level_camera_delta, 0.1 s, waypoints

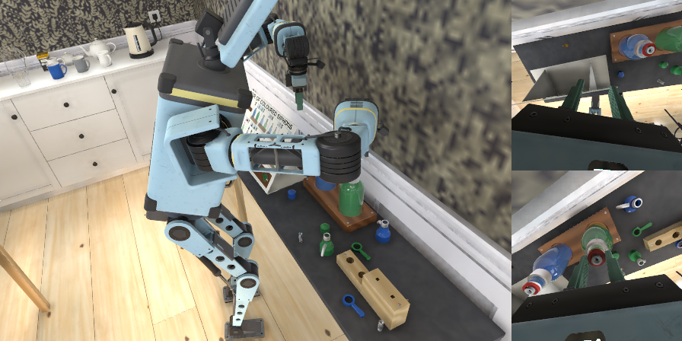R 242 721 917, 1 100 0, 14 0 -99, 31. L 95 611 1185, 0 100 1, 1 1 -100, 46. Base. Camera 941, -7 61 79, 99 11 0

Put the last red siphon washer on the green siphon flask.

R500501500499500501469 L500500500499499501500 B500500501
